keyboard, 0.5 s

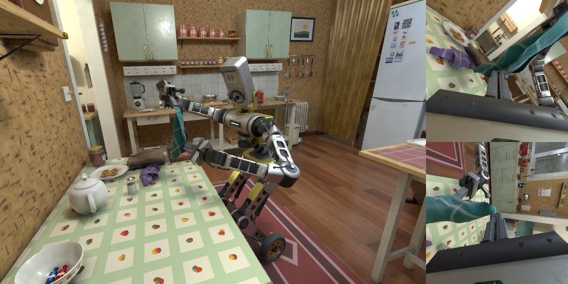R -185 128 963, 42 40 -82, 31 -91 -29, 2. L -136 326 914, -72 2 70, 53 -64 56, 2. Base. Camera 1268, -1 31 95, 100 4 0

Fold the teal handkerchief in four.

R> x2
